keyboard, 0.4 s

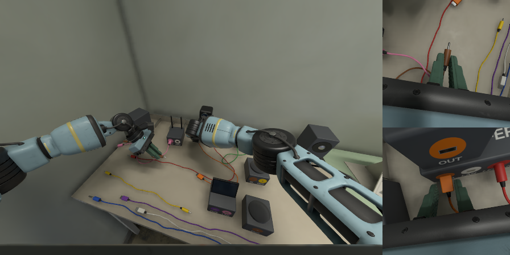R 49 542 546, 16 82 55, 96 0 -28, 29. L -153 473 366, 57 82 -11, -17 -1 -98, 10. Base. Head 0 40. Camera 589, 0 64 76, 100 0 0

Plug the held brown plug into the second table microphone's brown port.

R> a4 r31 s22 L> x10
